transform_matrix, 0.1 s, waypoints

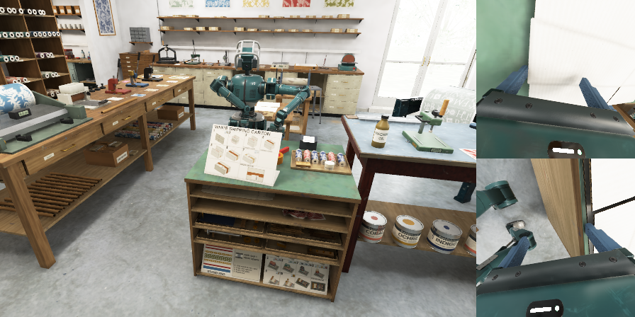R 303 28 -1, 24 0 -97, 97 -2 24, 110. L 473 274 33, 0 -25 -97, 2 -97 25, 101. Base. Camera 2348 365 786, -88 -17 -44, -19 98 1
right matrix: 0.019 0.971 0.238 0.303 1.000 -0.020 -0.002 0.028 0.003 0.238 -0.971 -0.001; gripper: 0.110
left matrix: 1.000 0.019 0.005 0.473 0.020 -0.968 -0.251 0.274 0.000 0.251 -0.968 0.033; gripper: 0.101
base: 0.000 0.000 0.000

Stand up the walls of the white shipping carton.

right matrix: 0.015 0.975 0.224 0.303 1.000 -0.015 -0.001 0.028 0.002 0.224 -0.975 -0.003
left matrix: 1.000 0.017 0.009 0.473 0.020 -0.867 -0.499 0.274 -0.001 0.499 -0.867 0.068; gripper: 0.100
